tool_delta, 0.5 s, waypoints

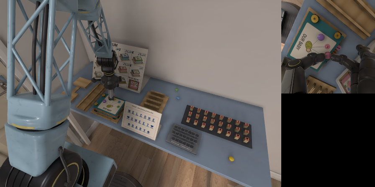R -208 673 625, -8 100 1, -10 -2 99, 14, tips 0 -20 159, 30 96 176, 0 17 161, -30 95 176. Base. Camera 1540, -3 73 68, 100 4 0

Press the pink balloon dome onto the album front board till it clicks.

R507501505500501499486t500516490i500500500m500474483r500500500 B500500500
